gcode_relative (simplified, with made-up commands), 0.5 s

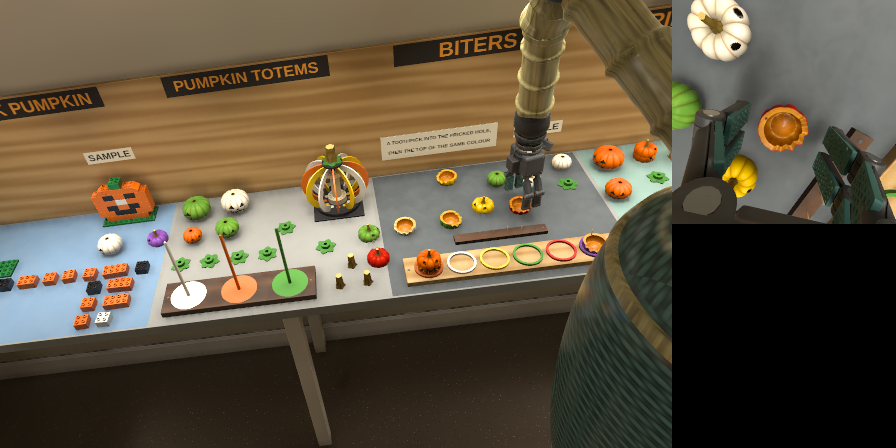R 657 -433 53, -1 0 -100, -94 34 1, 77. Base. Camera -64 557 1054, 65 -37 -67, -58 -81 -12

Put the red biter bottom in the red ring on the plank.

G91 G1 X0.6 Y0.8 Z-10.4
